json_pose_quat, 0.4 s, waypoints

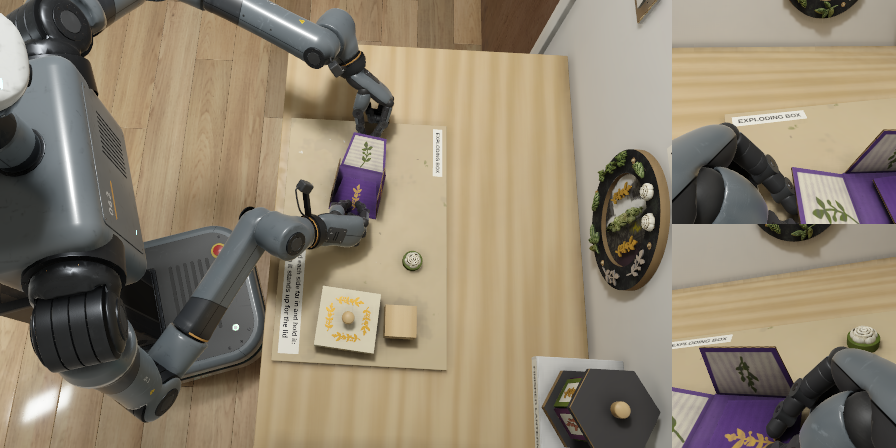R 496 -33 26, 30 61 -73, 81 -57 -13, 0, tips 18 37 123, 24 57 125, 6 44 75, -13 40 67. L 572 116 37, -31 -56 -77, -94 30 16, 0, tips 17 -36 124, 24 -57 125, 6 -44 75, -13 -40 66. Base. Camera 349 -400 1181, 9 28 -96, 97 -26 1
{"right": {"position": [0.496, -0.033, 0.026], "rotation": [0.222, -0.837, -0.409, -0.289], "gripper": 0.000, "thumb": [0.018, 0.037, 0.123], "index": [0.024, 0.057, 0.125], "middle": [0.006, 0.044, 0.075], "ring": [-0.013, 0.040, 0.067]}, "left": {"position": [0.572, 0.116, 0.037], "rotation": [0.312, 0.578, -0.742, 0.134], "gripper": 0.000, "thumb": [0.017, -0.036, 0.124], "index": [0.024, -0.057, 0.125], "middle": [0.006, -0.044, 0.075], "ring": [-0.013, -0.040, 0.066]}, "base": [0.000, 0.000, 0.000]}

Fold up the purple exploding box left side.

{"right": {"position": [0.496, -0.034, 0.022], "rotation": [0.220, -0.838, -0.409, -0.286], "thumb": [0.012, 0.036, 0.123]}, "left": {"position": [0.553, 0.081, 0.075], "rotation": [0.311, 0.579, -0.742, 0.132], "ring": [-0.013, -0.041, 0.067]}, "base": [0.000, 0.000, 0.001]}
